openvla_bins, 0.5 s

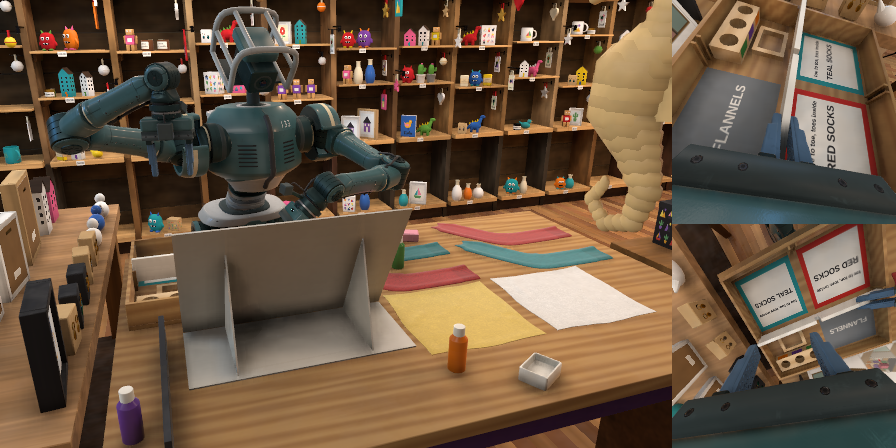R -378 -125 1242, 1 94 33, 99 -5 12, 68. L -166 56 1311, -71 70 0, -31 -32 90, 9. Base. Camera 560, -1 -94 -33

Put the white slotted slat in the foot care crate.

128 128 128 128 128 128 158 128 137 131 128 128 128 12 128 128 128
